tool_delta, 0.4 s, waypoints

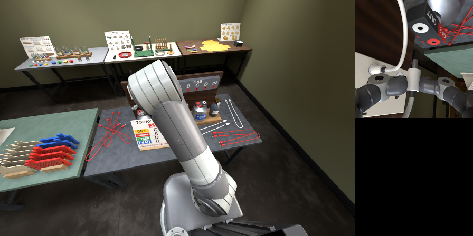R -238 596 640, -68 61 40, -44 9 -89, 11, tips 0 -20 156, 30 94 176, 0 15 160, -30 94 176. Base. Camera 1667, 0 77 64, 100 0 0

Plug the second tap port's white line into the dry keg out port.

R512504526500500500489t500512495m500479488r500501500 B500500500
